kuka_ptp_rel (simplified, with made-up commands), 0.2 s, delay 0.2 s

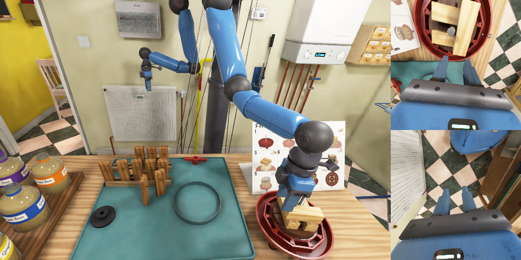R joints 14 -22 133 0 -111 -14, 284 -267 184, 0 0 -100, 0 100 0, 30. L joints 87 34 62 -1 -96 -117, 109 771 173, -1 1 -100, 50 86 0, 38. Torso joints 813. Base. Camera 507 968 617, -37 -76 -53, -91 41 5

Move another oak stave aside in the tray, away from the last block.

R: PTP_REL {A1 -0.05, A2 -0.01, A3 0.02, A4 -0.01, A5 0.00, A6 0.04}
L: PTP_REL {A1 -4.77, A2 -4.28, A3 8.20, A4 0.00, A5 -3.99, A6 5.58}
L: GRIP(23.7)
